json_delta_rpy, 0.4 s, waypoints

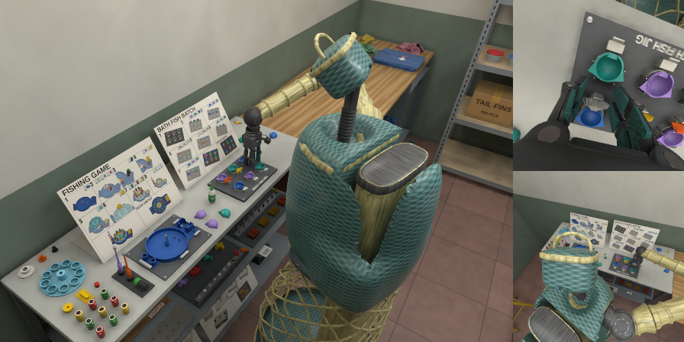R 585 -113 45, 0 0 -100, -26 96 0, 47. Camera -512 903 1137, 57 -55 -61, -67 -74 3

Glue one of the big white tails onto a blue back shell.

{"arm": {"position": {"x": 0.2, "y": -0.4, "z": -0.3}, "rotation": {"roll": 0.0, "pitch": 0.1, "yaw": 0.0}, "grip": 0.52}}
